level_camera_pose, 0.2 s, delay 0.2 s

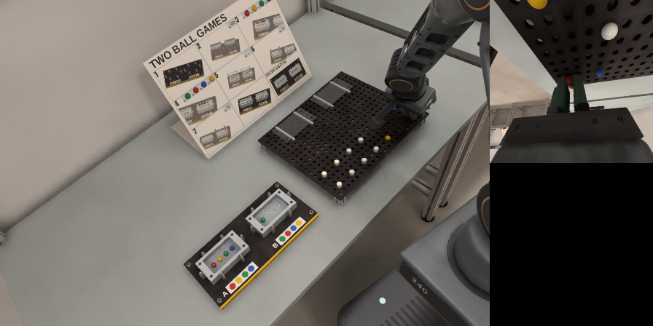R 285 728 668, 28 93 25, -67 0 74, 10. Base. Camera 751, -15 78 60, 98 19 0
R571682417528593525433500574010 B500500500

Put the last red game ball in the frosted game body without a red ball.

R559674409528593525433500574008
